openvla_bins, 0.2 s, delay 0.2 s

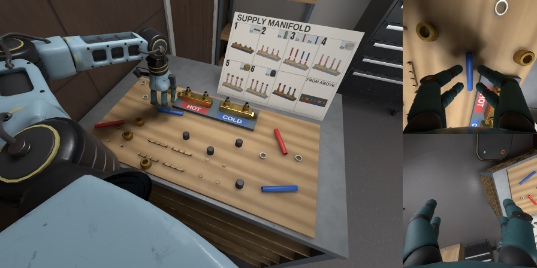R 504 130 153, 0 60 80, -72 -55 42, 112, tips 19 -66 131, 19 66 131, -19 66 131, -19 -66 131. L -129 -115 709, 1 61 80, 26 -77 58, 24, tips 19 20 131, 19 -20 132, -19 -20 131, -19 19 131. Base. Head 44 53. Camera 561, 0 -60 -80

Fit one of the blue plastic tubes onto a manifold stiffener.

128 128 128 128 128 128 255 128 128 128 128 128 128 128 128 128 128 128 128 128 128 128 128 128 128 56 128 128 128 128 128 128 128 128 128 128 128 128 128 128 128 128 128
